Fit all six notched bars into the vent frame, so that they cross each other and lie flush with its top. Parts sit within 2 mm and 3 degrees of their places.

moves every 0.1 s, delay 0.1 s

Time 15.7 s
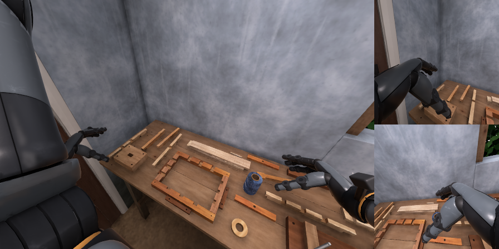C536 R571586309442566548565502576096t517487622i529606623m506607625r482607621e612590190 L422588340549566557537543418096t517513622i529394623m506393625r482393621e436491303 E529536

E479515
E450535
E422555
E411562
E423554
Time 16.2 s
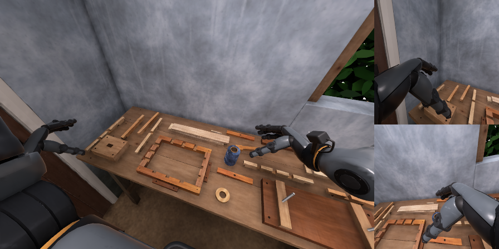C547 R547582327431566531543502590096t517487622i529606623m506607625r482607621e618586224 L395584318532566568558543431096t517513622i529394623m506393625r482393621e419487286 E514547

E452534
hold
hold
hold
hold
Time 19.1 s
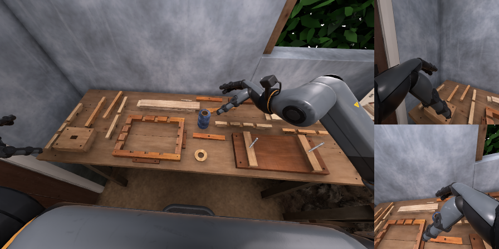C554 R530580335425563518529507595090t517494623i528599625m506600625r487540567e618585244 L382582301521566572569542441096t517513622i529394623m506393625r487460567e411485274 E504554

R505509495487510516500t500512500i499489500m500488500
R506510494485512519500t500511500i499489500m500488500
R506511494484513521500t500511500i499489500m500488500
R506511494483513521500t500512500i499489500m500488500
R506511493483513521500t500510500i499488500m500488500
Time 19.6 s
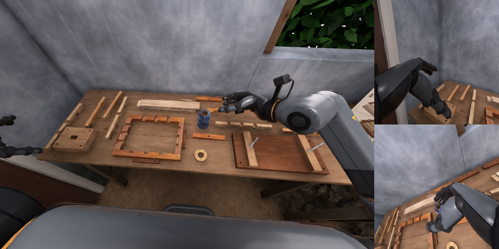C554 R533584332411540522539543581053t517511624i527580625m506581625r487540567e613592234 L382582301521566572569542441096t517513622i529394623m506393625r487460567e411485274 E504554

R505511493484512521500t500509500i499489500m500489500e486516480
R505511493484512521500t500509500i499494500m500495500e484517480
R505511493483513521500t500501500
R504510493483513521500t501512497i499493498m500493498r500501498
R504510493484512522500t500503500i500499500m500499500r500501500
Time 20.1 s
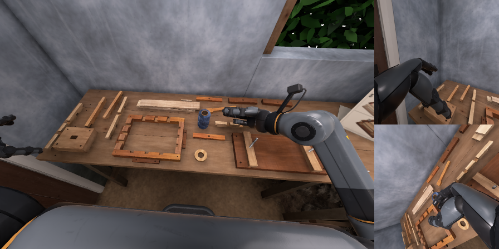C554 R536589329408512537531579553030t517523624i525569625m506569625r487540567e606600223 L382582301521566572569542441096t517513622i529394623m506393625r487460567e411484274 E504554

R504510493485511524500t500508498i500496499m500497499r500500499
R504510493486510530500t499497501i500503501m500502501r500500501
R504509493487509532500
R503507492482511525500
R503505492478512516500i500501500m500501500e493501490
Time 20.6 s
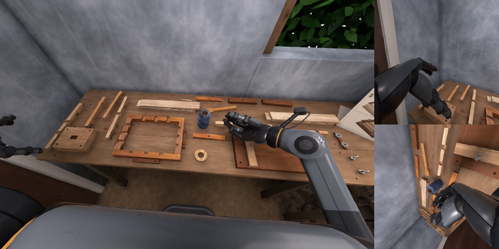C554 R538593326420479556492597524025t517526623i525568625m506567625r487540567e594606210 L382582301521566572569542441096t517513622i529394623m506393625r487460567e411484274 E504554

R503504493482512513500
R503503494487512514500
R503502493487511519500
R503501492485511522500
R503500493481510522500
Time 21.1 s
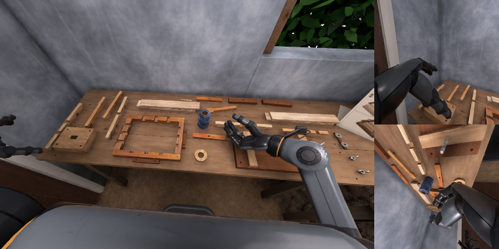C554 R541595323441478578463593498026t516526624i525568625m506568625r487540567e587607202 L382582301521566572569542441096t517513622i529394623m506393625r487460567e411484274 E504554

R503499494478509521500
R503499494480509522500
R503500494483510523500
R503499494484510523500
R503498494485510523500
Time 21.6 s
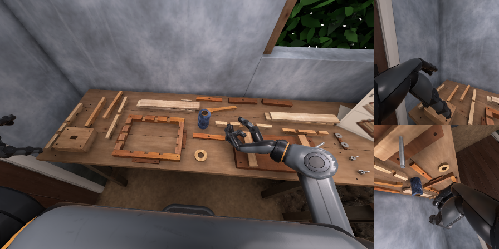C554 R543595319465490593427565479026t516526624i525568625m506568625r487540567e581607197 L382582301521566572569542441096t517513622i529394623m506393625r487460567e411484274 E504554

R503499495485510524500e481502490
R503499495485509523500e482501491
R504498495485508524500e483500491
R505498495485508524500e484499491
R505499495485508525500
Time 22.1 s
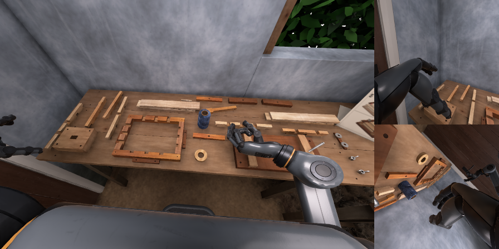C554 R546595317483506598404519482026t516526624i525568625m506568625r487540567e572608192 L382582301521566572569542441096t517513622i529394623m506393625r487460567e410485274 E504554

R504499496486508525500
R504498496486508524500
R505498496485508525500
R505498497486506525500
R505498497487506526500e493496493
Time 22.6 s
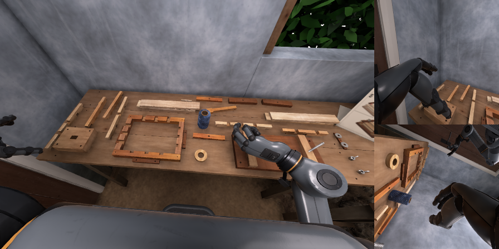C554 R548595315490526596403474496026t516526624i525568625m506568625r487540567e566607188 L382582301521566572569542441096t517513622i529394623m506393625r487460567e410485274 E504554

R505498497487507526500e498493490
R506499497486507526500e499492489
R506499497487506526500e494495492
R506499498489506526500e489496493
R506499498488506526500e490496493
